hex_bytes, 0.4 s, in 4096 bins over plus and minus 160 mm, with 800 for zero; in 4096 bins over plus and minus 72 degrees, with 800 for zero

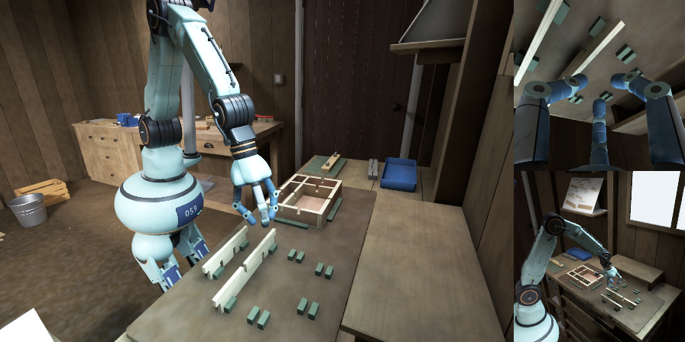R -3 320 525, 21 95 -22, 93 -27 -27, 34, tips 0 -25 146, 21 12 147, -22 12 147. Base. Camera 451, -2 36 93, 100 5 0

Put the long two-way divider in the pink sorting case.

5D46FAA3698B8B3922C37800800800800800800800800800800800800
